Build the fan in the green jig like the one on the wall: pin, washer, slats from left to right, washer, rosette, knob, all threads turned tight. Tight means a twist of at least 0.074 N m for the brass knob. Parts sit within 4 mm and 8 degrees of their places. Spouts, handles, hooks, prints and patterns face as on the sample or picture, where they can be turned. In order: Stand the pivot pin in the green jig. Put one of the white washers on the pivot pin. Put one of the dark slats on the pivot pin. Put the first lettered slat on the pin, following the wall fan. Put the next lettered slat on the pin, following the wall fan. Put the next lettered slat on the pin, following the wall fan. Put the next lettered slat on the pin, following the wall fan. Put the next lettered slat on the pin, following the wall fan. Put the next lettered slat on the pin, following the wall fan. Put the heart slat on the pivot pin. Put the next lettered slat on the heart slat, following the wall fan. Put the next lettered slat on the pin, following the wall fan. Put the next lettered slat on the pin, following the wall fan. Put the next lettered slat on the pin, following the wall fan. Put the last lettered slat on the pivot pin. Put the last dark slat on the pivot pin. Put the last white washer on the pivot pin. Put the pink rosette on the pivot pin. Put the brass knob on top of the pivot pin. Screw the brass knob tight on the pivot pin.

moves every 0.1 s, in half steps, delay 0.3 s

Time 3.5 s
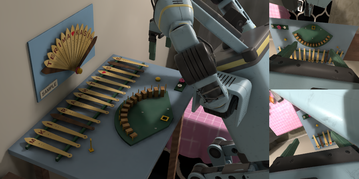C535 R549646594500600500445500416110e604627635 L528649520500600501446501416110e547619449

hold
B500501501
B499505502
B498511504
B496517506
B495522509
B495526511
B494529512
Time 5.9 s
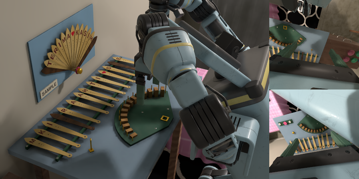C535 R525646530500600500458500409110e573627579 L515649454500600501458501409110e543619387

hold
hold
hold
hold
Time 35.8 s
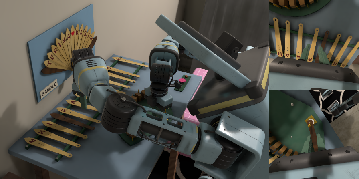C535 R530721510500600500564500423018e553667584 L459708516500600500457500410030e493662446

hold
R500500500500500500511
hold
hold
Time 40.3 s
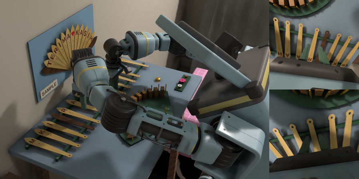C535 R483725567500600500458500409029e556673591 L459708516500600500457500410030e493662446

R500500500500500500500
R500500500500500500492
hold
hold
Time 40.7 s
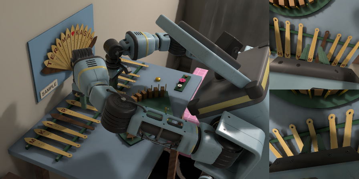C535 R483726567500600500457500410019e556673591 L459708516500600500457500410030e493662446

R499488498500498500504
R501474497
R508452491500496500500e504470499
R514434480500492500500e506460498
R527434461500482500500e509462501
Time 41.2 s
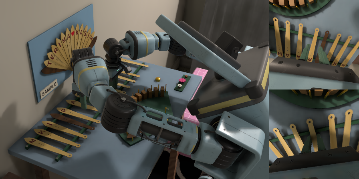C535 R483724566500600500457500410019e556672591 L459708516500600500457500410030e493662446

R539446442500472500500e513470506
R549468433500466500500e511480509
R552488429499466498500e506488504 L499502498
R551498428499464498500 L494500489
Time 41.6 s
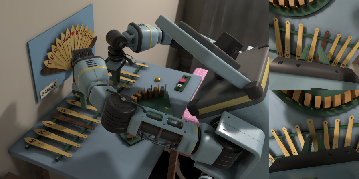C535 R487711560500600500467500406019e558665591 L459708516500600500457500410030e493662446

R553500425500464500500 L488500477
R553500425500464500500 L478498455
R553500425499464498500 L474502443
R552500423499464498500 L487514473
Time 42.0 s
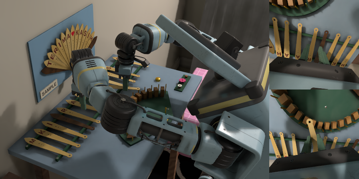C535 R499709545500600500492500400019e559662592 L458708514501600500457500410030e493662446

R551500428500464500500 L507530514
R552502429498464501500e488492477 L519546542
R552500429497466499500 L521554543
R546500431499468498500 L515544533e501516521
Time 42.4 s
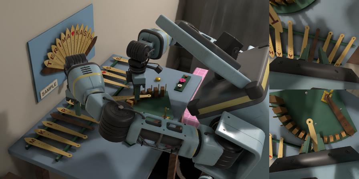C535 R510708529500600501519501402019e558662590 L455710507501600500457501410030e492663439

R539500440500472500500 L508528518e501506515
R529500456500480500500 L505512509
R519500475500488500500 L501504504
R509500490
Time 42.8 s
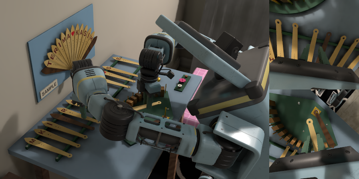C535 R521709514500600500543500410019e555660584 L459720515501600500457500410030e492668444

R503500497
hold
hold
hold
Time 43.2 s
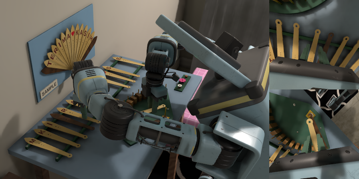C535 R525709509500600500550500413019e554660581 L459721516500600500457500410030e492668445

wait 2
R508504504
R513506508
R514510510
R509516508
R505524502
R502532499
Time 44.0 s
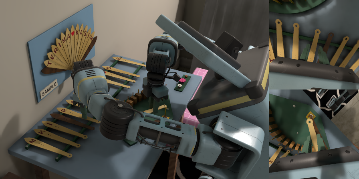C535 R526709510500600500550500413019e554660582 L459721516500600500457500410030e492668445

R500544500
R500550500
R500542500
R500526500
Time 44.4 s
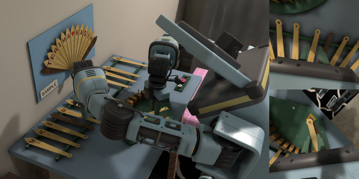C535 R527714511500600500550500413019e554663584 L459721516500600500457500410030e492668445

R500512500
hold
hold
hold
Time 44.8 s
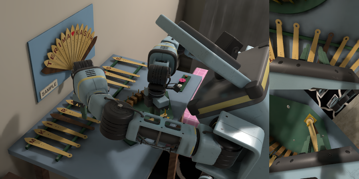C535 R527723511500600500550500413019e553668584 L459721516500600500457500410030e492668445

R500500500500500500510
hold
hold
hold
R500492500e502488499
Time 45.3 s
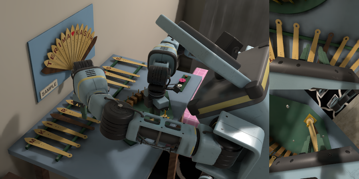C535 R527723511500600500550500413023e553668584 L459721516500600500457500410030e492668445

R501480502
R499462511500502500500
R496440527500506500500
R493436553500514500500
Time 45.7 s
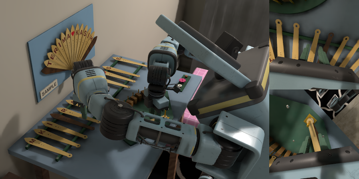C535 R527723511500600500550500413029e553667584 L459721516500600500457500410030e492668445

R491452579500520500500
R489472599500522500500
R488488608500524500500e552498565
R487498610500526500500e555502564
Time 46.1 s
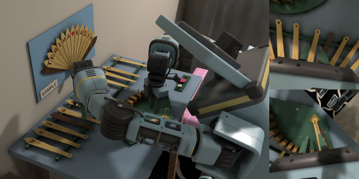C535 R527712517500600500545500411029e557662588 L459721516500600500457500410030e492668445

R487502610500526500500e554510558
R488502608500524500500e551512550
R486500608502524499500e548508543 L500500500
R486500608502526499500e550508540
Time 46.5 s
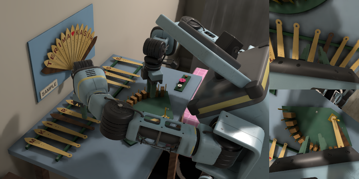C535 R524708539500600500528500404029e568661602 L459721516500600500457500410030e492668445

R486498608500526500500
R489500609500526500500
R489502609502526499500
R487502606502524499500
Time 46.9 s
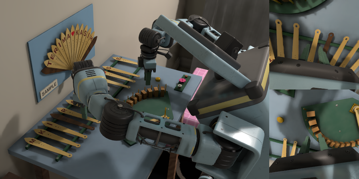C535 R521708562500600500510500401029e579664613 L459721516500600500457500410030e492668445

R486500608500524500500
R488500608500524500500e523500511
R488500608500526500500
R486506606503526501500
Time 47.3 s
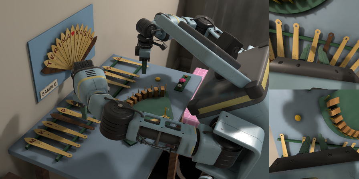C535 R518708586500600500491500400029e587666618 L459721516500600500457500410030e492668445

R487522604503524501500
R487538593500522500500
R489550580500518500500
R492550558502514499500
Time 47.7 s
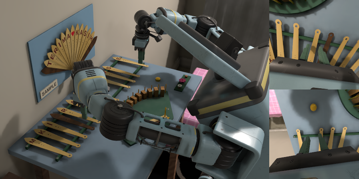C535 R515709609500600500472500404029e590667620 L459721516500600500457500410030e492668445

R495538535503508501500
R498522518
hold
hold
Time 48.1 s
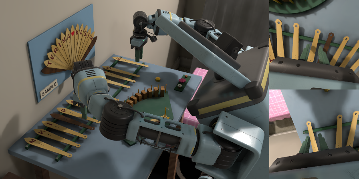C535 R512718627501600500459500409029e589672620 L459721516500600500457500410030e492668445

hold
hold
hold
hold
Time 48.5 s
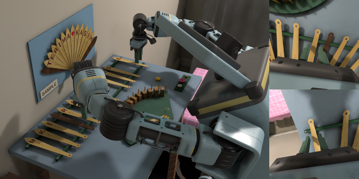C535 R512721629500600500458500409029e589673620 L459721516500600500457500410030e492668445

hold
R500504500500502500500
R500510500
R500518500
R499522498
R499520498
R498512501
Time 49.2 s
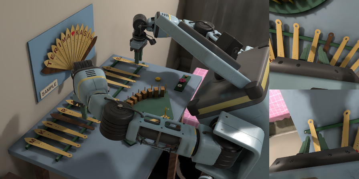C535 R512722629500600500458500409029e589674621 L459721516500600500457500410030e492668445

R500506500
R500502500
hold
R500500500500500500486
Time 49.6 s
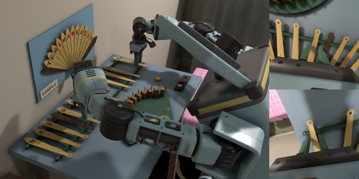C535 R512726629500600500458500409029e589675621 L459721516500600500457500410030e492668445

hold
hold
R500500500500500500493
hold
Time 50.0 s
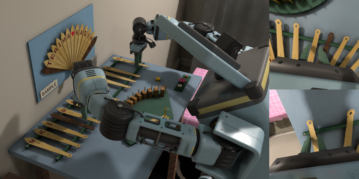C535 R512726629500600500458500409019e589676621 L459721516500600500457500410030e492668445

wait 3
R500488500
R501472497
R500448487500496500500
R501434472500494500500e501466496
R504434444500490500500e505464496
R508448419499484498500
